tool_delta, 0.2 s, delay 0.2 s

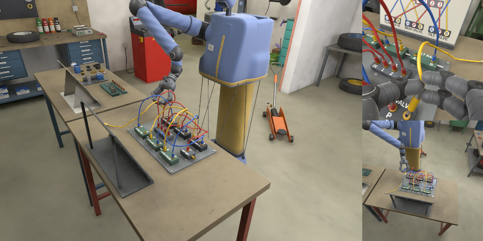R -133 686 1354, -41 59 -69, -86 0 51, 0, tips 0 -10 158, 15 8 160, -15 7 158. Base. Camera 830, 1 51 86, 100 -1 0

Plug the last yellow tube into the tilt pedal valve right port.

R471495530500513500501t500515490i500486493m500490495 B500500500
